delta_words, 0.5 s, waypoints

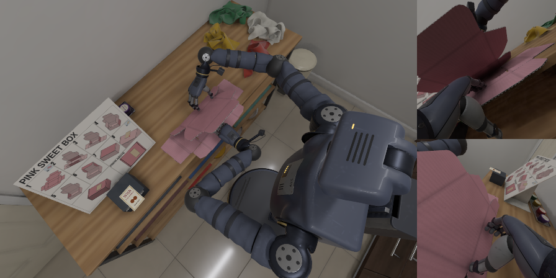R -59 833 514, 20 96 -17, -69 2 -72, 77, tips 22 -5 124, 21 87 125, 4 87 125, -12 87 121, -27 88 109. L 34 907 398, -36 82 44, 62 56 -54, 96, tips 15 12 123, 21 -102 125, 4 -106 125, -13 -107 122, -28 -103 103. Base. Camera 1749, -4 93 36, 100 4 0

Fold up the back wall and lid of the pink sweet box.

R right 2 down 19 near 4 tipaway 1 tipleft 2 close 16t487531497i500500500m500500500r500500500l500501500 L down 12 tipnear 2 cw 1 tipright 2 close 10t500500501i500511503m501515502r500500500l500499499 B500500500
